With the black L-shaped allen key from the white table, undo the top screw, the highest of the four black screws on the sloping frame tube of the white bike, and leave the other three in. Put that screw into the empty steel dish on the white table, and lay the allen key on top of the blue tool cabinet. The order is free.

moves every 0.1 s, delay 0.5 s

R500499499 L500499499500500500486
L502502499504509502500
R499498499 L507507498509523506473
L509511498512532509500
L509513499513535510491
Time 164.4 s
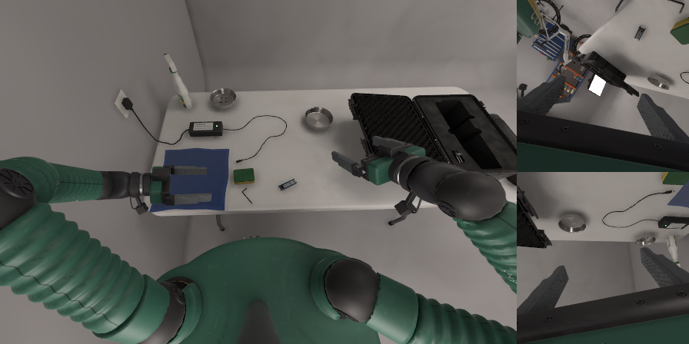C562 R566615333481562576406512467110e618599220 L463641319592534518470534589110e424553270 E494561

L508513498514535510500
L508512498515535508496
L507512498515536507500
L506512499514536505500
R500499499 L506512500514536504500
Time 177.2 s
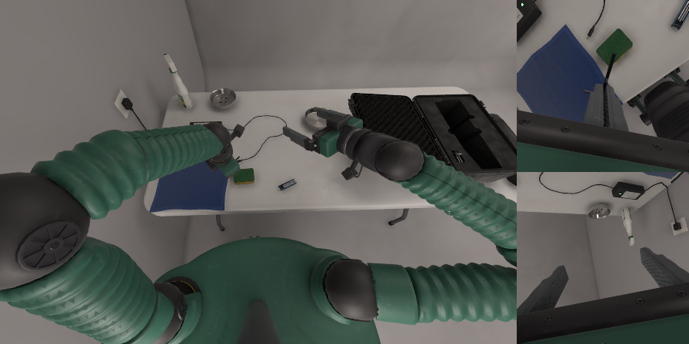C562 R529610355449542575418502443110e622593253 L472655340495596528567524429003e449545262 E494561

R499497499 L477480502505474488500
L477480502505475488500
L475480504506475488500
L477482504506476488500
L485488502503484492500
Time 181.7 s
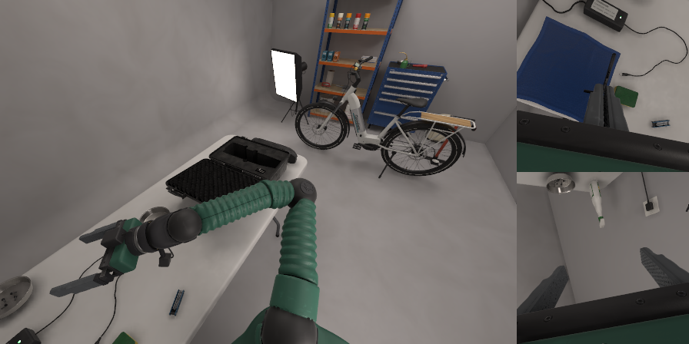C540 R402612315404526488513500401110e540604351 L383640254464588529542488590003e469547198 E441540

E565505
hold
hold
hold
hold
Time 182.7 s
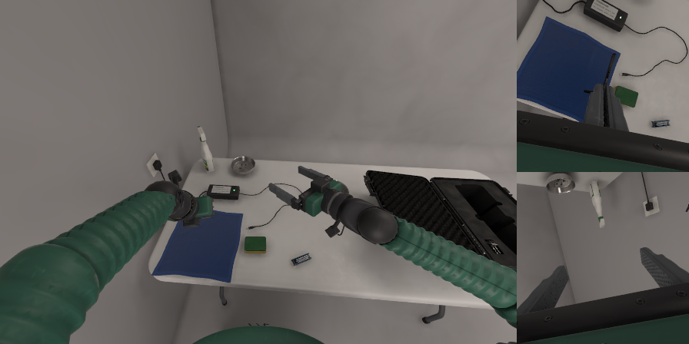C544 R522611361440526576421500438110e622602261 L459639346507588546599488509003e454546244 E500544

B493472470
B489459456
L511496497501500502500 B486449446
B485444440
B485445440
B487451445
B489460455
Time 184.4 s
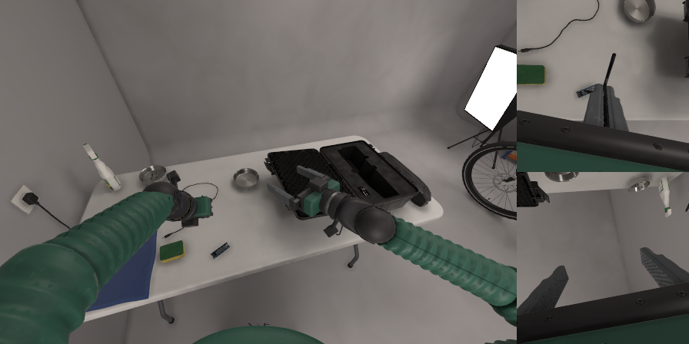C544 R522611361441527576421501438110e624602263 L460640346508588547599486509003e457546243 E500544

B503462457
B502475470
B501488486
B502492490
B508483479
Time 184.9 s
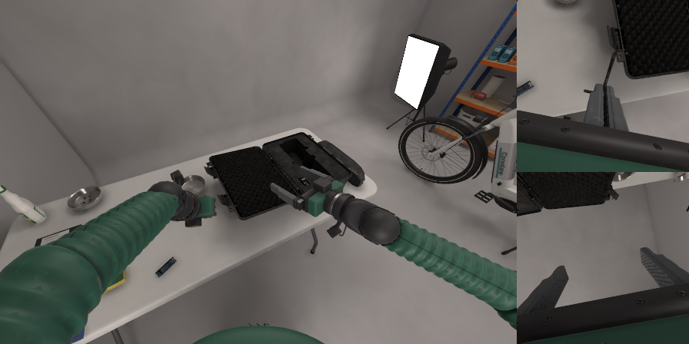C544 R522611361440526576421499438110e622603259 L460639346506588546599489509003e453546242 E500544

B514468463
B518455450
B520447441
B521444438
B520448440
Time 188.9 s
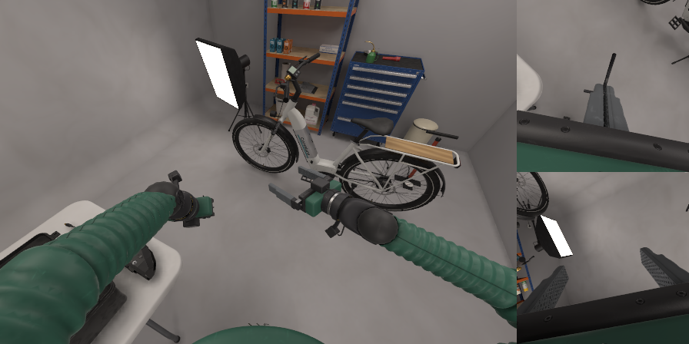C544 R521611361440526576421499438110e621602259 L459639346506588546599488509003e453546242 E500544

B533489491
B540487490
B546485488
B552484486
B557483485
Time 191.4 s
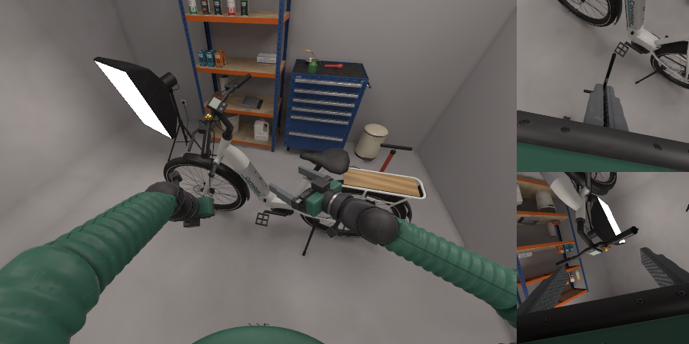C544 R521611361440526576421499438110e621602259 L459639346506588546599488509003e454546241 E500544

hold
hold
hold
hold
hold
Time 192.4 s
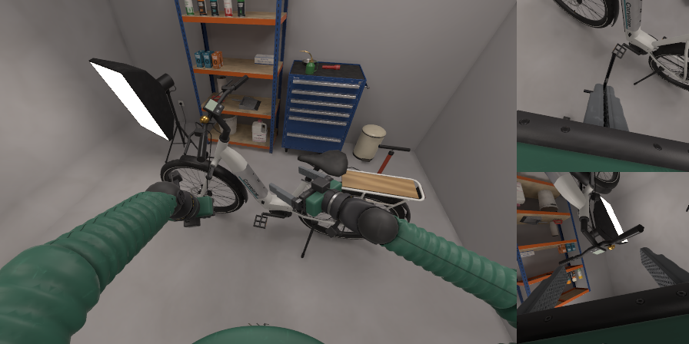C544 R522611361440526576421500438110e622602261 L459639346506588547599488509003e454546243 E500544

R499509499e500511500 L499509499e500512500
R499512499e500514500 L499512499e500516499
R499514499e500516500 L499515499e500517500
R499518499e500520500 L499519499e500520500
R499522499e500523501 L499522499e500522501
R499525499e501526501 L499525499e499522502
R499525498e501526501 L499525499e499522502
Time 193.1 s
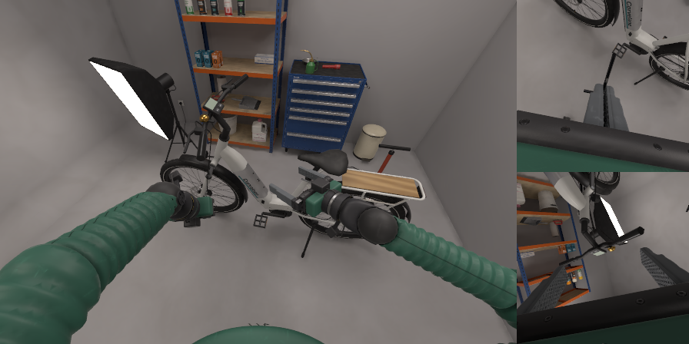C544 R522611361440526576421500438110e623603261 L459639346506588547599488509003e454546244 E500544

R498523498e500524501 L499523499e499522501
R499522499e500523501 L499522498e499522501
R499519499e500520500 L499519498e500521500
R499518499e500520500 L499519499e500521500
R499519499e500521500 L499520499e500522501
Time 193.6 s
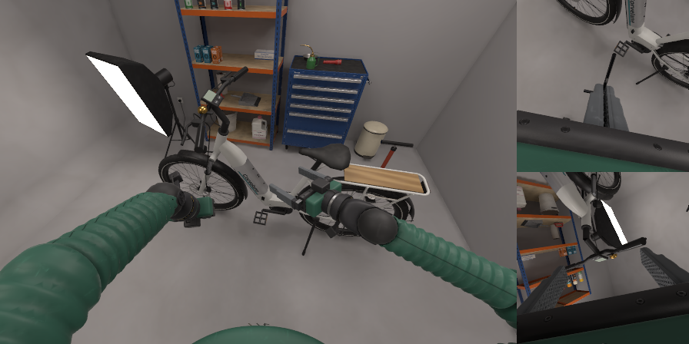C544 R522612361440526576421499438110e623603261 L459640346506588547599488509003e454546244 E500544

R499521499e500522501 L499521499e500522501
R499520499e500521500 L499520499e500521500
R499518499e500520500 L499518499e500521500
R499519499e500521500 L499520499e499521501
R499520499e500521501 L499520499e499521501
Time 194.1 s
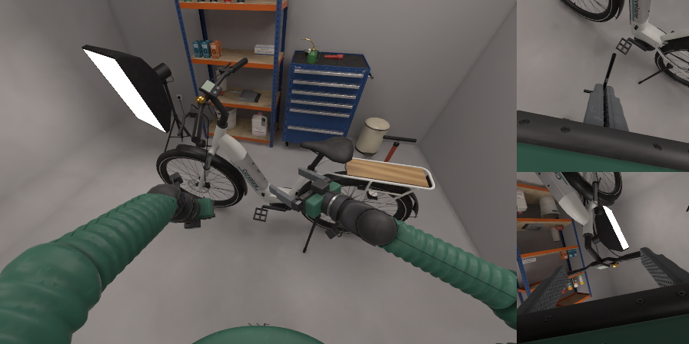C544 R522613361440526576421500438110e623604261 L459641346506588547599488509003e454546244 E500544

R498520499e500521500 L500520499e500521501
R499519499e500520500 L499519499e500521500
R499519498e500520500 L499519499e500521500
R499518499e500520500 L499519499e500521500
R499519499e500521500 L499519499e500521500
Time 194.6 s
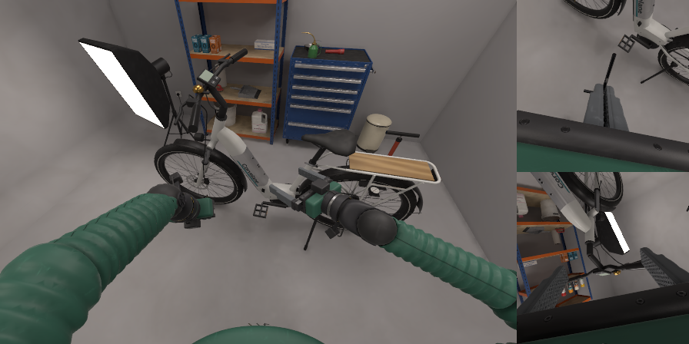C544 R522613361440526576421500438110e623604261 L459641346506588547599488509003e454546244 E500544

R499520499e500522501 L499520499e500521501
R499520499e500522500 L500520499e500521501
R499519499e500521500 L500520499e500521501
R499519499e500520500 L499519499e500521500
R499520499e500521500 L499520499e499521501
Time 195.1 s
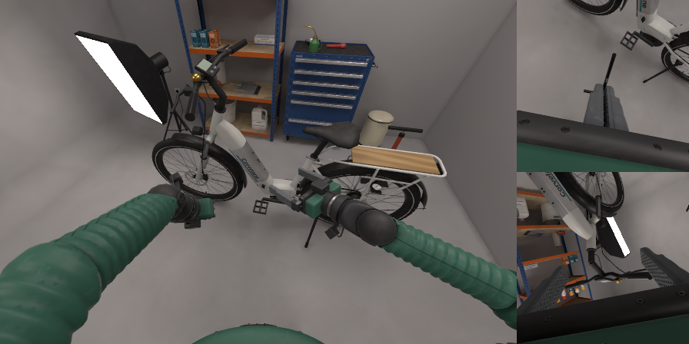C544 R522613361440526576421500438110e623605261 L459641346506588547599488509003e454547244 E500544

R499519499e500521500 L499519500e500521501
R499520499e500521500 L499520500e500521501
R499519499e500520500 L499518499e500521500
R499519499e500520500 L500519499e500521500
R500518499e500520500 L499519499e500521500
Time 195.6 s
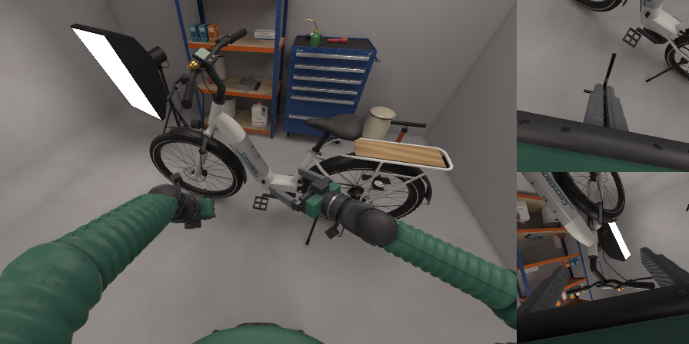C544 R522613361440526576421500438110e623604261 L459641346506588547599488509003e454546244 E500544

R500520499e500522500 L499521499e499521501
R499519499e500521500 L499520499e500521500
R499519499e500521501 L499519499e500521500
R499519499e500521501 L499519499e500521500
R499520499e500521501 L500520499e500521501
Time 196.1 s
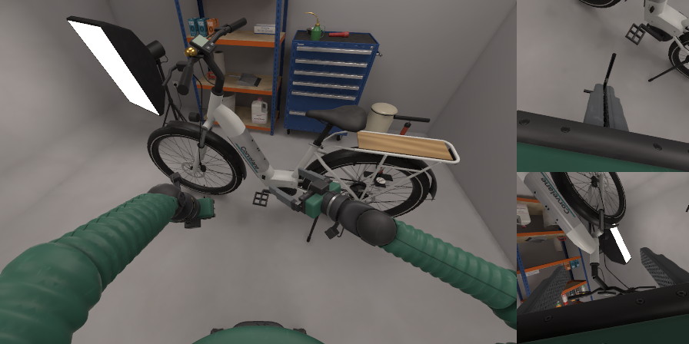C544 R522613361440526576421500438110e623604261 L459641346506588547599488509003e454546244 E500544

R499520499e500520500 L499520499e500521501
R499519499e500520500 L499519499e499521500
R499517499e499519500 L500517499e500521499
R499514499e499516499 L500514500e501521498
R499510500e499513499 L499511500e501517498
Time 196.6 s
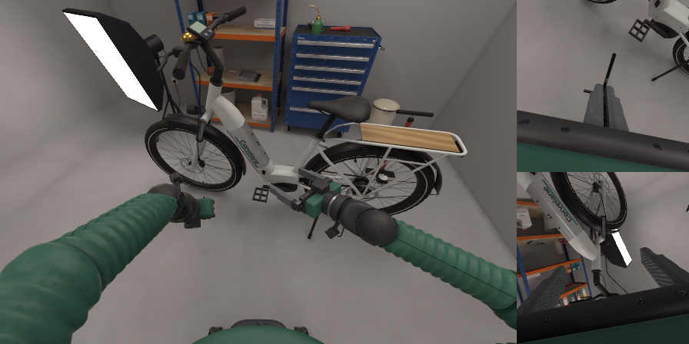C544 R522613361440526576421500438110e623604261 L459641346506588547599488509003e454546244 E500544

R499506500e499509500 L499507499e500511499
R499503499 L499503499e500505500
hold
R500499499
hold
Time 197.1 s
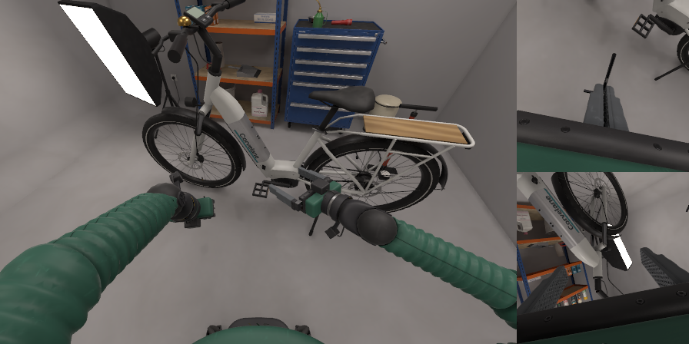C544 R522612361440526576421500438110e623603261 L459640346506588547599488509003e454546244 E500544

hold
hold
hold
hold
Le495500501
hold
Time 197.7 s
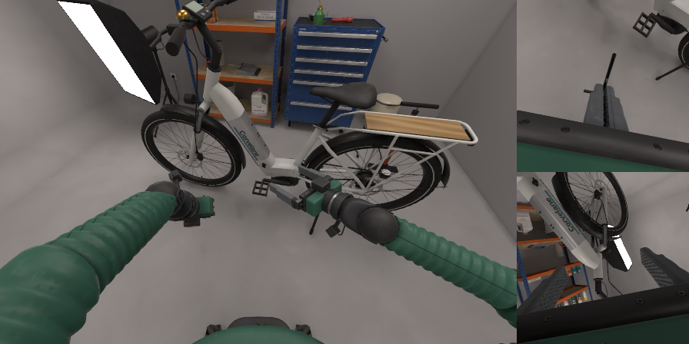C544 R522611361440526576421500438110e623602261 L459639346506588547599488509003e455546243 E500544

Le494500501
hold
hold
Le494500501
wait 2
Le494500501
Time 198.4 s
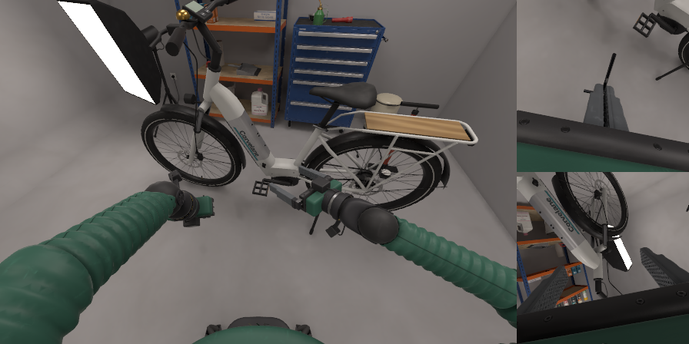C544 R522611361440526576421500438110e622602261 L459639346506588547599488509003e453546243 E500544

hold
Le494500501
hold
Le493500501
L498497506503499500500
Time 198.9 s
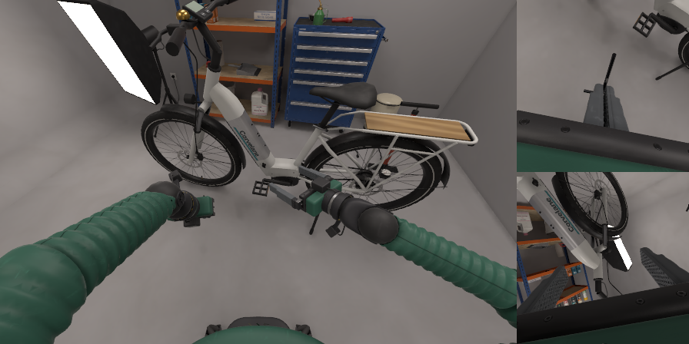C544 R522611361440526576421500438110e623602261 L459639346506588547599488510003e451546244 E500544

L495491528514497501500
L493485549526494501500
L505479552530497498500
L517475545529501494500
L532471535528507489500
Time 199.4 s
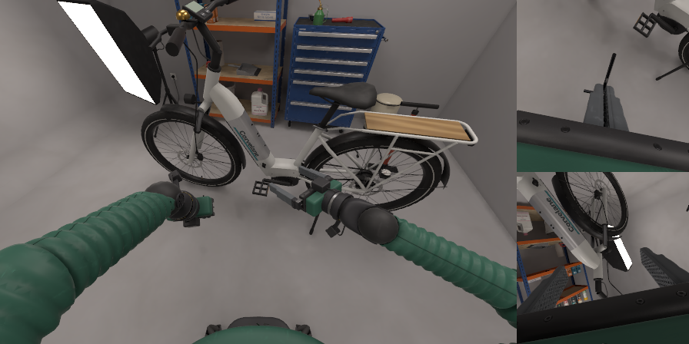C544 R522611361440526576421500438110e623602261 L459639347507588547599488509003e448546244 E500544

L548469525526512484500e515502512
L562470510522518481500
L567471498519520480500
L547481493512515484500
L522491495505508492500
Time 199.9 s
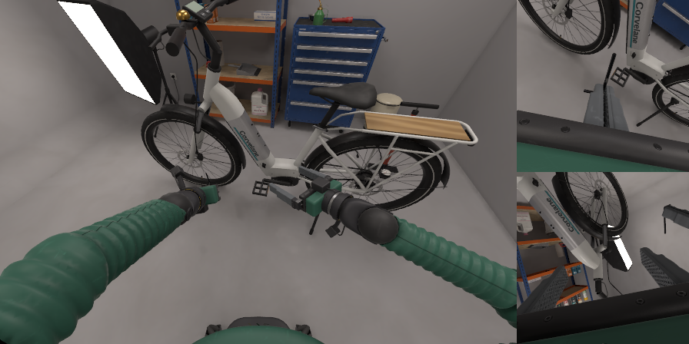C544 R522611361440526576421500438110e623602261 L462630369507561579598480507003e452546248 E500544

hold
hold
hold
hold
hold
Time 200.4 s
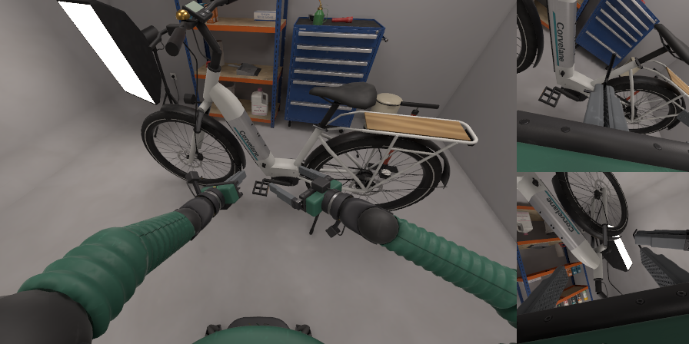C544 R522611361440526576421500438110e622602261 L489618372542527587585456473003e458547254 E500544

L499498500
hold
L499499500
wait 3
B504500500
B512499501
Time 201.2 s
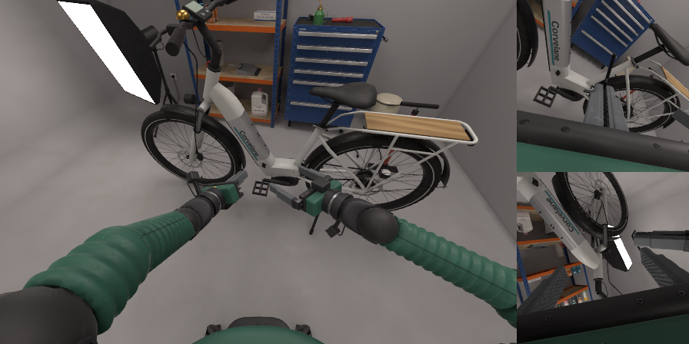C544 R522611361440526576421500438110e622602261 L489618372543527586585455472003e459548255 E500544

B522499502
B533498502
B543497502
B551497503
B557497504
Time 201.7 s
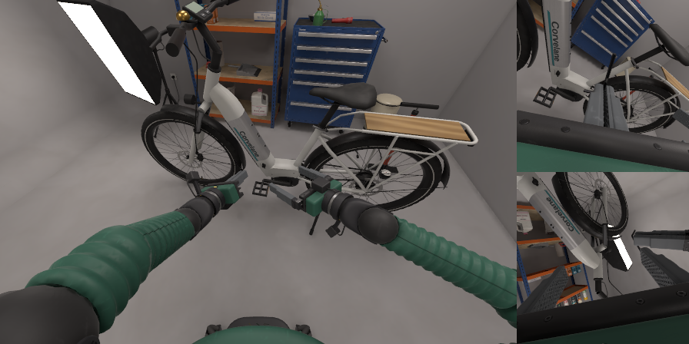C544 R522611361440526576421500438110e622602261 L489618373543527586585456471003e459548256 E500544

B562497504
B565496504
B567496505
L499498499 B566496505
B564497504
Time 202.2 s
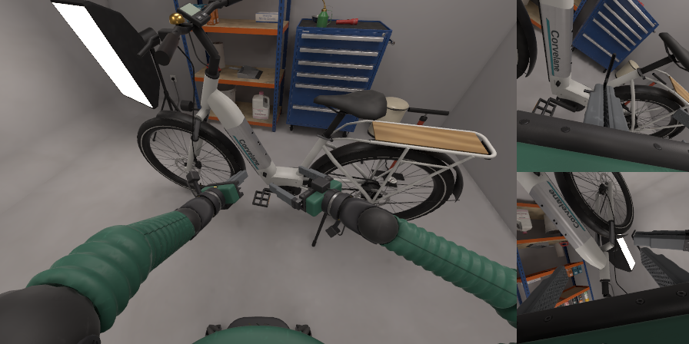C544 R522611361440526576421500438110e622602258 L489618373543527586585456472003e459548252 E500544

B560497504
B554497504
B547497503
B539498502
B529498502
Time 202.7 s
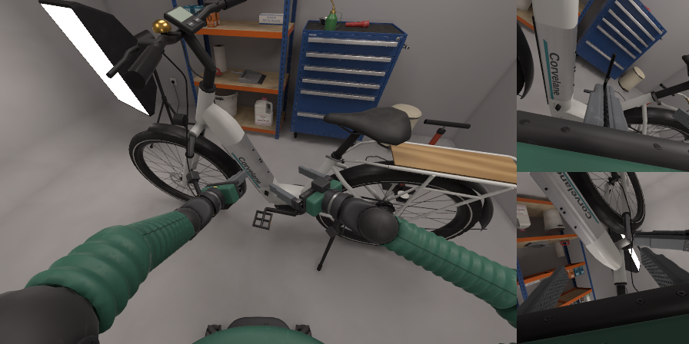C544 R522611361440526576421499438110e622602257 L489618372543527586585456472003e459548251 E500544

B518499501
B508499501
hold
hold
hold
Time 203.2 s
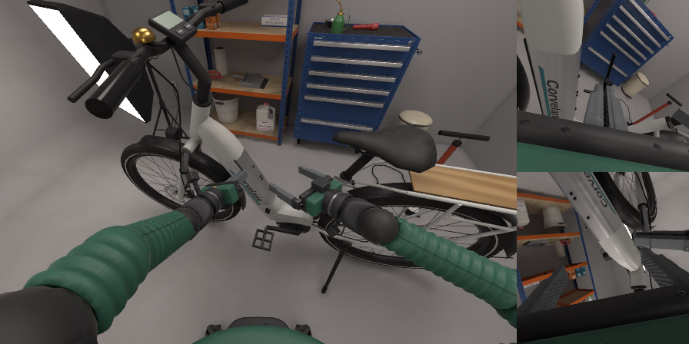C544 R522611361440526576421499438110e622602258 L489618372543527586585456472003e459548253 E500544

hold
hold
hold
hold
Le497500501
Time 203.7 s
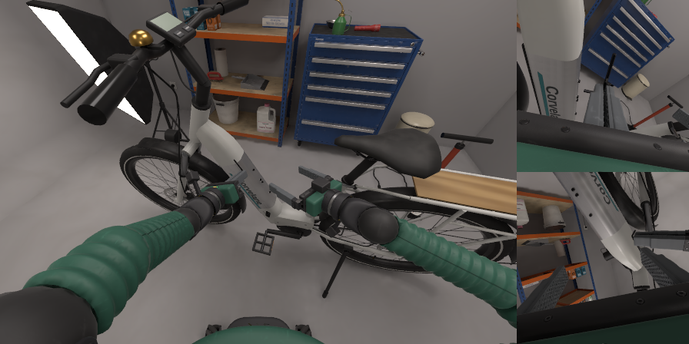C544 R522611361440526576421500438110e622602261 L489618372543527586585456472003e459548255 E500544

hold
Le493500501
hold
Le494500501
hold
R500504501501500501500 L501501503e497501506
R501519508505498505500 L510508512
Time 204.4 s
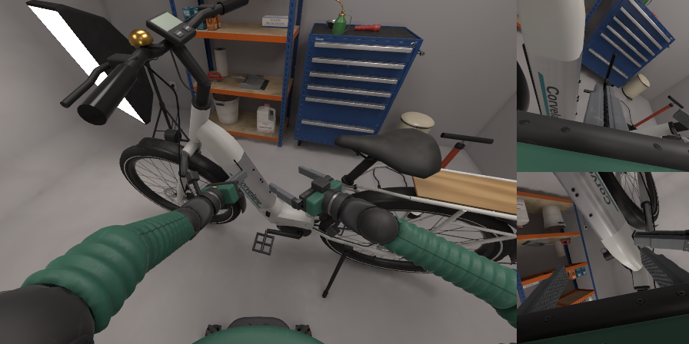C544 R522611361440526576421500438110e623602261 L489618372543527586585456472003e458548255 E500544

R501534514509496509500 L517515523
R501542516511495510500 L523519528
R501542515511496510500 L521518528
R500542515511496511500 L520517526
R500542515511496511500 L519517526
